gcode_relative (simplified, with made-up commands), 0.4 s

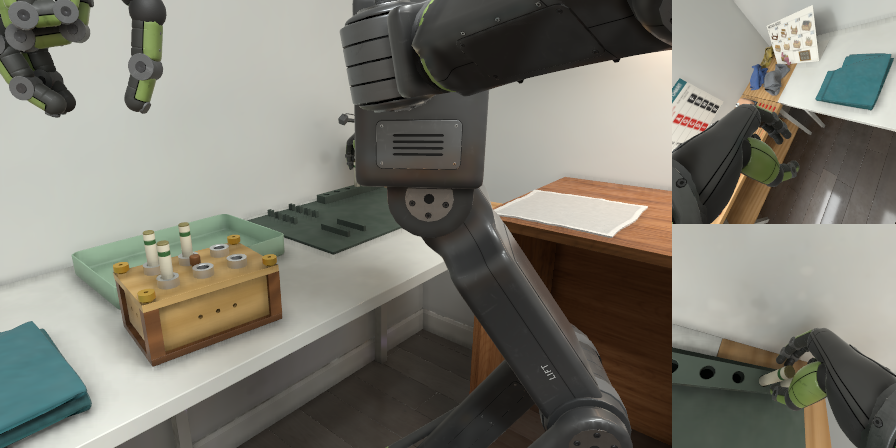R 279 -830 859, 0 0 -100, 62 -78 0, 30, tips 15 24 124, 24 69 125, 7 69 125, -10 40 66, -21 39 59. L 203 477 1179, 1 1 -100, -94 -34 -1, 34, tips 15 -22 125, 24 -71 125, 6 -71 125, -10 -40 66, -21 -39 59. Base. Camera -26 768 1192, 22 -92 -31, -97 -22 -3

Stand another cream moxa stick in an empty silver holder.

T1 G91 G1 X0.3 Y-0.1 Z-0.7 A0.0 B0.0 C0.0 S21.9
T1 M100 (thumb) 0.0 4.4 -0.1
T1 M100 (index) -0.6 -3.6 0.0
T1 M100 (middle) 0.1 -5.1 0.3
T2 G91 G1 X0.0 Y0.0 Z0.0 A0.0 B0.0 C0.0 S33.6
